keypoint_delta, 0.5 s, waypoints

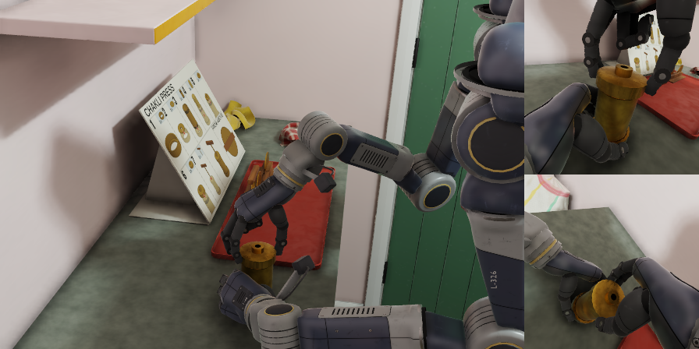R 9 597 919, 1 100 -1, -97 1 -25, 58, tips 15 10 124, 24 83 125, 6 83 125, -10 43 56, -22 42 51. L 13 686 922, 27 61 74, 84 23 -49, 59, tips 15 -10 124, 21 -81 125, 4 -85 125, -12 -82 122, -27 -80 109. Base. Camera 1511, 1 44 90, 100 -3 0

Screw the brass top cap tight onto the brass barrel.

R500500500466501434530501566t503528496i498485499m500487497r500500500l501499500 L500501500486496507512502492t499483498i500507500m500507499r501502500l499500500
